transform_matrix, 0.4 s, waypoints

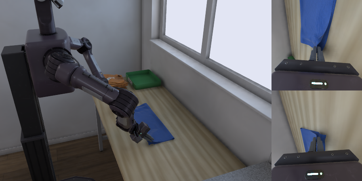R 506 -181 27, 71 1 -71, -71 0 -71, 3. L 511 213 28, 71 1 -71, -71 -1 -71, 3. Base. Camera 49 -1163 892, 31 84 -45, 93 -36 -1
right matrix: 0.007 -0.706 0.708 0.506 -1.000 -0.001 0.008 -0.181 -0.005 -0.708 -0.706 0.027; gripper: 0.003
left matrix: 0.013 -0.707 0.708 0.511 -1.000 -0.009 0.009 0.213 0.000 -0.708 -0.707 0.028; gripper: 0.003
base: 0.000 0.000 0.000

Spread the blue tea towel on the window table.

right matrix: 0.006 -0.706 0.708 0.505 -1.000 -0.005 0.003 -0.181 0.002 -0.708 -0.706 0.031; gripper: 0.023
left matrix: 0.012 -0.708 0.706 0.510 -1.000 -0.009 0.009 0.213 0.000 -0.706 -0.708 0.032; gripper: 0.020
